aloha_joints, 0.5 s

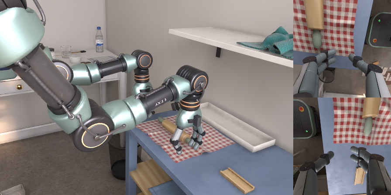R joints 25 -9 81 -7 -102 0, 559 -166 64, 6 3 -100, 100 3 7, 41, tips 0 -29 146, 12 29 147, -12 29 147. L joints 29 -12 71 -6 -98 5, 569 126 44, 2 -8 -100, -100 -1 -2, 31, tips 0 25 146, 12 -23 147, -12 -24 147. Torso joints 727. Base. Camera 73 -690 529, 49 78 -39, 85 -52 3
[0.500, -0.205, 1.233, -0.102, -1.709, 0.085, 0.25, 0.000, 0.025, 0.146, 0.012, -0.023, 0.147, -0.012, -0.024, 0.147, 0.431, -0.164, 1.416, -0.129, -1.780, -0.003, 0.32, 0.000, -0.029, 0.146, 0.012, 0.029, 0.147, -0.012, 0.029, 0.147, 0.727, 0.000, 0.000, 0.000]

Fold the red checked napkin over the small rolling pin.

[0.473, -0.196, 1.191, -0.058, -1.631, 0.082, 0.25, 0.000, 0.025, 0.145, 0.012, -0.024, 0.147, -0.012, -0.024, 0.146, 0.501, -0.201, 1.149, -0.126, -1.636, 0.086, 0.19, 0.000, -0.025, 0.145, 0.012, 0.023, 0.147, -0.012, 0.024, 0.146, 0.727, 0.000, 0.000, 0.000]
